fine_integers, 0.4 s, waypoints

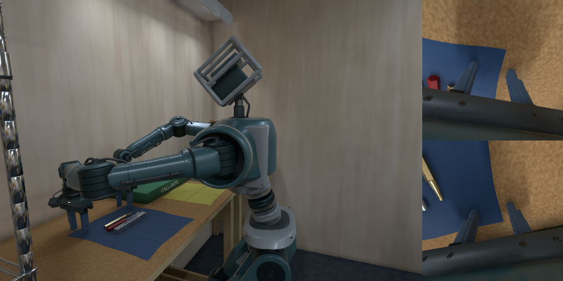R 519 7 15, 1 4 -100, 98 -19 0, 50. L 554 220 13, -1 -4 -100, 98 -19 0, 51. Base. Camera -113 898 434, 26 -95 -14, -96 -26 -2
51860,652,1483,-24070,-19799,-535,4970,55370,22016,1331,23980,19850,-565,5094,0,0,0

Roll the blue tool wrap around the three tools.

51930,689,1156,-24065,-19806,-538,3967,55327,22106,818,24009,19870,-582,3994,2,-3,-1
